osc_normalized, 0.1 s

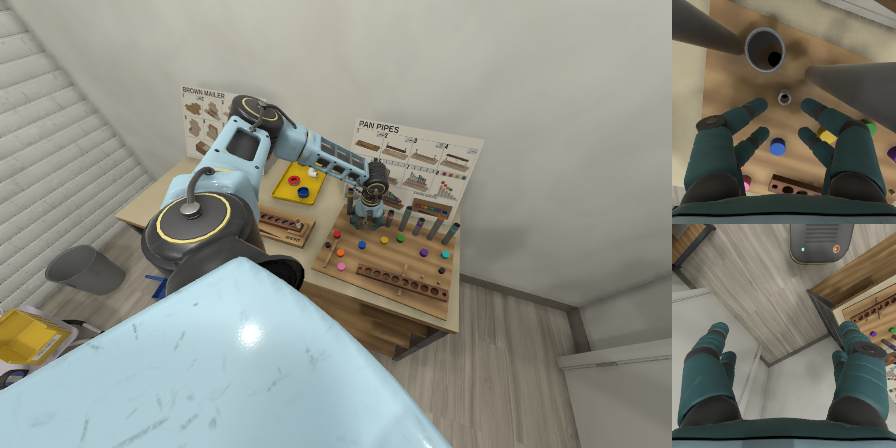R 365 -263 406, 0 0 -100, 0 100 0, 112, tips 19 -66 131, 19 66 131, -19 66 131, -19 -66 131. L 465 366 58, 8 9 -99, 75 -67 0, 34, tips 19 25 131, 19 -25 131, -19 -25 131, -19 25 131. Base. Head 52 53. Camera 99 59 667, 37 48 -80, 79 -61 0

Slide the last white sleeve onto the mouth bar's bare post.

[0.000, 0.000, 0.000, 0.000, 0.000, 0.000, -1.00, 0.000, 0.000, 0.000, 0.000, 0.000, 0.000, 0.000, 0.000, 0.000, 0.000, 0.000, 0.000, 0.002, -0.001, -0.034, 0.000, 0.000, 0.000, 0.55, 0.000, 0.000, 0.000, 0.000, 0.000, 0.000, 0.000, 0.000, 0.000, 0.000, 0.000, 0.000, 0.000, 0.000, 0.000, 0.000, 0.000]
